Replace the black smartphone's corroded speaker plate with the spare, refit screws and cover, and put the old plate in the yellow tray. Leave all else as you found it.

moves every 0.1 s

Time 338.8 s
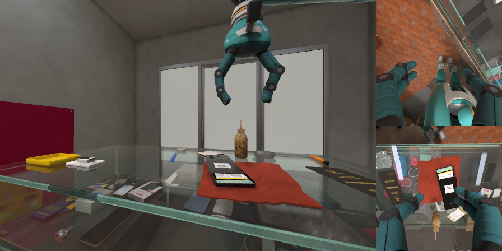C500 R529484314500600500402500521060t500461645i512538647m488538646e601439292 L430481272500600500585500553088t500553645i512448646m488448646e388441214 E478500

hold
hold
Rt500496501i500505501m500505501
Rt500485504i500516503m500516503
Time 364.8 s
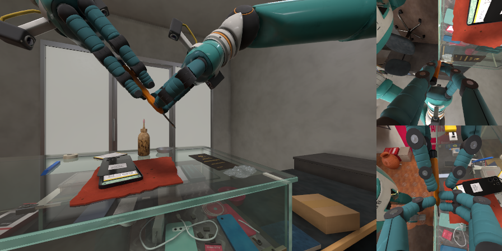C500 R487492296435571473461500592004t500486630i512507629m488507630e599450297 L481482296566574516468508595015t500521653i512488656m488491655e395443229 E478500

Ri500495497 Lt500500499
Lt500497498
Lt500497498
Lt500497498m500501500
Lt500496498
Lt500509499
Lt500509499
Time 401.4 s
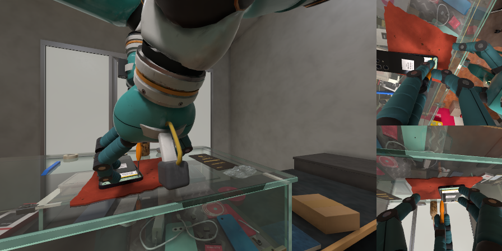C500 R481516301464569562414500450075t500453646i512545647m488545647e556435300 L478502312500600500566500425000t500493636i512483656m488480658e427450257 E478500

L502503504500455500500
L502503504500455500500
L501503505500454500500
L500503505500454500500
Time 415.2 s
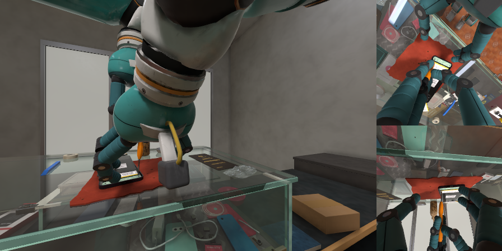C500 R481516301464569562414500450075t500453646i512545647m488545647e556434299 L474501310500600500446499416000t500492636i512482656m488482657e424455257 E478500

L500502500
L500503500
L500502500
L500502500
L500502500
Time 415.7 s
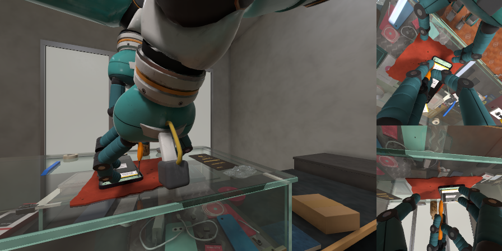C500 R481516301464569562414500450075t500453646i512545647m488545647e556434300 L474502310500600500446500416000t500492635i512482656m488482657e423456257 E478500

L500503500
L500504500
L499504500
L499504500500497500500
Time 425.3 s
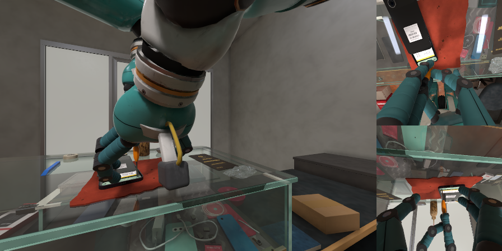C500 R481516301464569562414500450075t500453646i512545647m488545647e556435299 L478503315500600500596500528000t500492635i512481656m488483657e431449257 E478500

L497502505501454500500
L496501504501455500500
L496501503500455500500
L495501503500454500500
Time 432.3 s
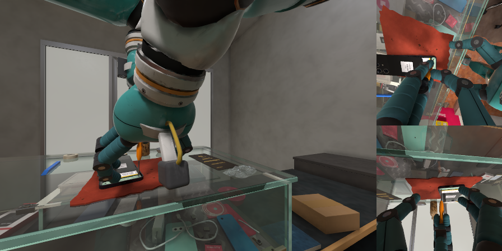C500 R481516301464569562414500450075t500453646i512545647m488545647e556434300 L479502310500600500560500420000t500491635i512481656m488484657e426453257 E478500

L503502505500454501500
L503502506500453500500
L501503507500454500500e507494500
L500502507500454500500
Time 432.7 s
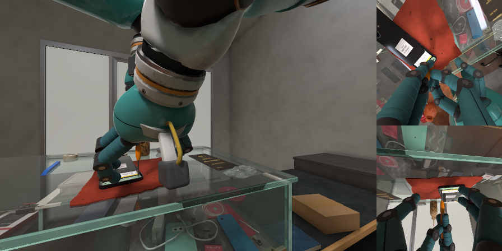C500 R481516301464569562414500450075t500453646i512545647m488545647e556435300 L480502313500600500597500476000t500492635i512481656m488484657e429451258 E478500

L499502506500454500500
L498502506500453500500
L497502506500454501500
L496502506500454501500
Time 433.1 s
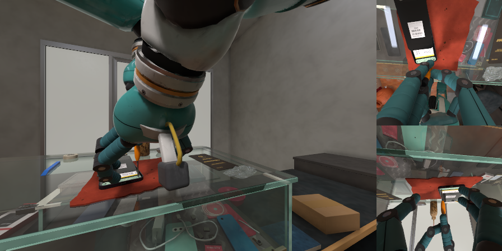C500 R481516301464569562414500450075t500453646i512545647m488545647e556435299 L479502316500600500590500544000t500492635i512481656m488484657e431449257 E478500

L496502505500454500500
L495502504500454500500
L494502503500454500500
L493502502500454500500
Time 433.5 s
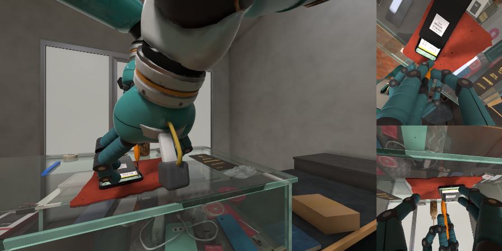C500 R481516301464569562414500450075t500453646i512545647m488545647e556435299 L477502317500600500542499591000t500492635i512481656m488484657e432448257 E478500

L493502500500453500500
L493502499500453500500
L493502498500453501500e498491496
L494503497500454501500e498490496
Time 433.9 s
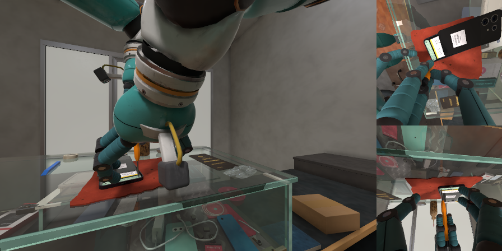C500 R481516301464569562414500450075t500453646i512545647m488545647e556434300 L474502317500600501474499597000t500491635i512481656m488484657e431444256 E478500

L494503496500454500500e497491495
L494502496500454500500
L496502495500453500500
L497503494500454500500
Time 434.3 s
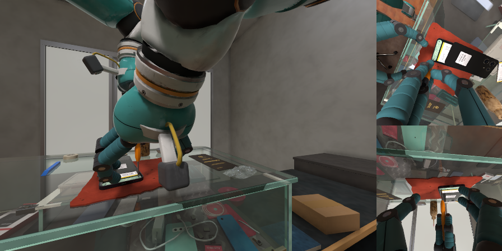C500 R481516301464569562414500450075t500453646i512545647m488545647e556435299 L472502315500600501419500559000t500492635i512482656m488485657e430441253 E478500

L498502493500455501500
L498502493499457501500
L500502496499473500500
L500502499500490500500
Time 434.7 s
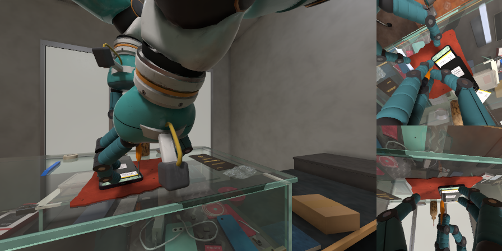C500 R481516301464569562414500450075t500453646i512545647m488545647e556435299 L471502313500600500401500513000t500491635i512481656m488485657e429437251 E478500

hold
hold
hold
L500499500
L501496500500504500500
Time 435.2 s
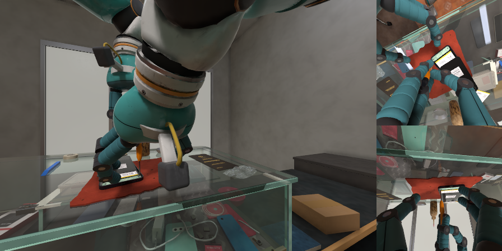C500 R481516301464569562414500450075t500453646i512545647m488545647e556435299 L471502313500600500401500513000t500491635i512480656m488486657e429437251 E478500

L501495503500524500500
L501497507500546500500i500509499m500502500
L503500508499556500500m500501500
L504500507499556500500
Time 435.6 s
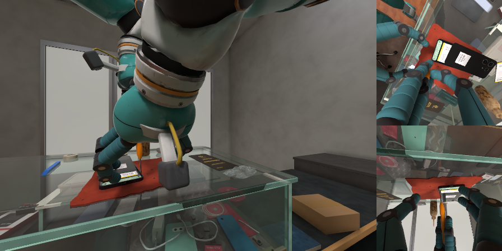C500 R481516301464569562414500450075t500453646i512545647m488545647e556434299 L472501315499600500430500572000t500491635i512479657m488486657e430440253 E478500

L506500506500557499500
L507500505500558499500i500511498
L507500503500557500500m500502500
L508500501500557500500
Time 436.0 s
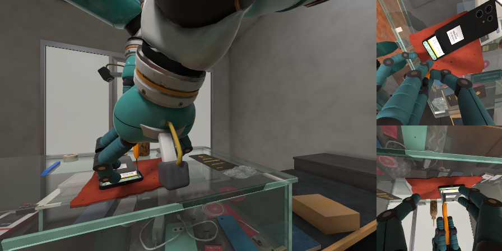C500 R481516301464569562414500450075t500453646i512545647m488545647e556435299 L475501317500600500508500600000t500490635i512480657m488486657e431445256 E478500

L508501500500557500500
L508500498500557499500i500510499e502504503
L507500496499558499500e500503502
L506500495500557500500
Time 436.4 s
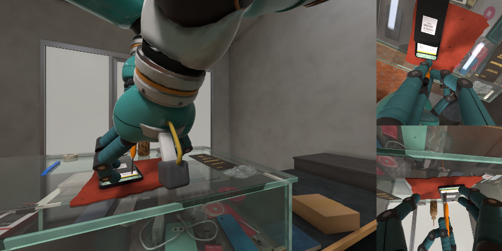C500 R481516301464570562414500450075t500453646i512545647m488545647e556434300 L478500316500600500581500558000t500490635i512478657m488486657e432447257 E478500

L505500494500557500500
L504499493500557500500
L502500492499557500500
L500500492499556499500
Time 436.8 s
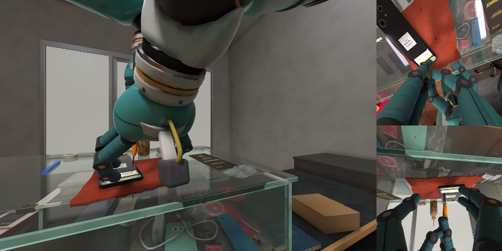C500 R481515301464569562414500450075t500453646i512545647m488545647e556434300 L480500313500600500597500477000t500491635i512479657m488486657e430449258 E478500

L498500492499556499500
L496500492500557500500
L495500493500558500500
L494500495499557500500
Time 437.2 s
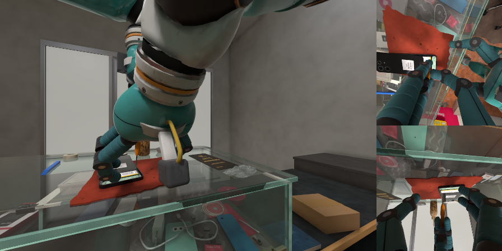C500 R481515301464569562414500450075t500453646i512545647m488545647e556434300 L478500310500600500546500411000t500491635i512478657m488486657e426452257 E478500

L493500497499556500500e494503498
L493500498499556499500
L492500499499557499500
L492501500499554500500
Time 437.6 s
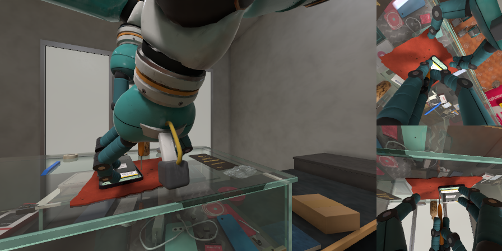C500 R481516301464569562414500450075t500453646i512545647m488545647e556434300 L475500309500600499464500407000t500490635i512478657m488486657e423455257 E478500

L496501501500533500500
L499501501
L500501500
hold
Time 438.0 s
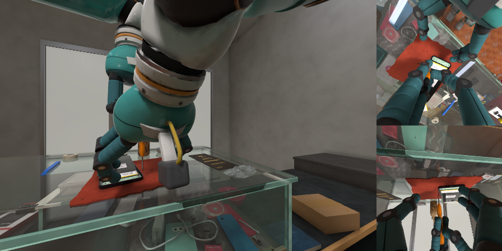C500 R481516301464569562414500450075t500453646i512545647m488545647e556434300 L474501309500600500447500416000t500491635i512479657m488486657e423456257 E478500

L500500500500500500500
hold
L500500500
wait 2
Rt500506494i500492490m500492490 L500494502497500500500
Rt500510489i500488486m500488486 L500488504495496499500
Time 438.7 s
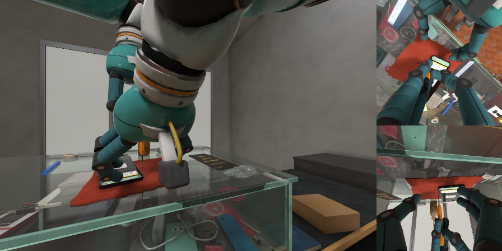C500 R481516301464569562414500450064t500457643i512539641m488539641e556434300 L474499310500600497447498415000t500491635i512478657m488486657e424456257 E478500

Rt500512485i500488486m500488486 L506489503497477499500
R502500501499500501500t500511489i500489492m500489492 L510493501500457500500
R514500506492505503500i500490497m500490497 L512495502500448501500
R528500511486511505500i500494499m500494499 L512496504500446501500
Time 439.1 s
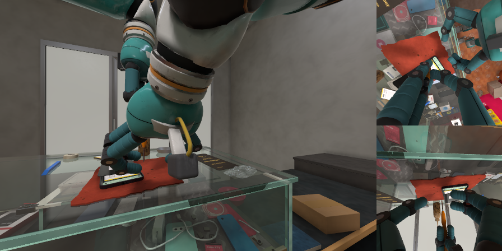C500 R486515303465573559411494455037t500471629i512525631m488526631e561435300 L478496311503600496507496400000t500490635i512478657m488486657e428453258 E478500

R535500514483513506500t500503500i500495500m500495500 L513496507500445500500
R534500515482513506500t500505501 L511495509501445500500
R533499514482514506500t500501500i500497500m500497500e554504490 L507496511501445501500
R532498513482514506500t500503498i500495498m500495498e549504486 L505496512501445500500
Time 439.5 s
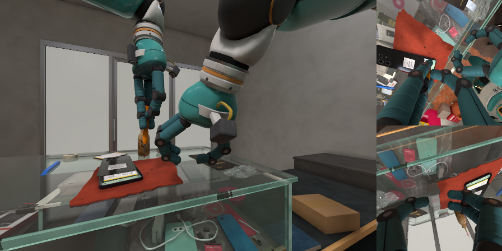C500 R500516309469584544405477478031t500473629i512522631m488522631e585437298 L482494315504600500578496438000t500491635i512479657m488486657e432450258 E478500

R526494512482514507500t500501499i500499499m500499499 L503495513501446500500
R519490509481515507500t500506499i500497499m500497499 L501495514500446500500
R508485505478517507500t500502501i500502501m500502501 L499497514500446500500
R499479501477518508500 L495496514501446500500
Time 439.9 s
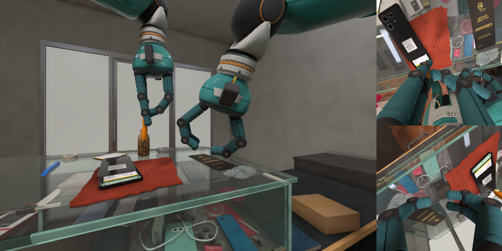C500 R507511312468592524407465511025t500477629i512520630m488520630e598439293 L482492321503600503599496514000t500491635i512478657m488486657e437447258 E478500

R494476498476518509500 L492495512501446501500e510491499
R492474497475519509500 L491495511500445501500e511491499
R491474497475519509500i500501500 L490495509500445500500
R490474497475519509500 L489496507501446500500
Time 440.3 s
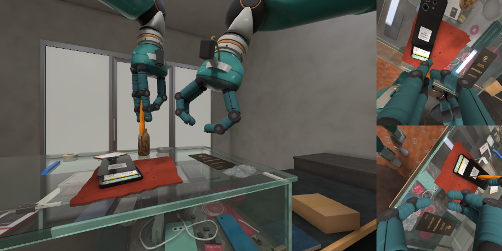C500 R503499310460592500420465550027t500477629i512522630m488521630e600439292 L478490326500600505556496582000t500490635i512478657m488486657e442444258 E478500

R491474497475519509500e501498498 L487495504501446501500
R491475496476518509500e502499498 L487496501500446501500
R491474497476519509500 L487495499500446500500
R492476497476519509500 L489496496501450499500
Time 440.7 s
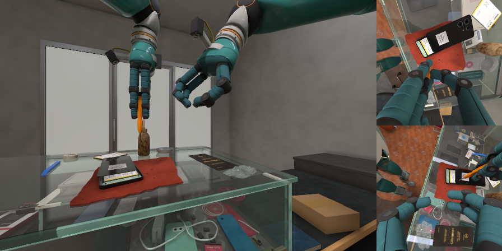C500 R499488308446582481443481580027t500477629i512522630m488521630e601439292 L472488326497600503480496598000t500491635i512479657m488486657e443442257 E478500

R492476497476518509500 L494496490503468492500
R492478497478516508500 L500496483507488484500
R494485497485511505500 L503496478510497480500
L504496477510499478500
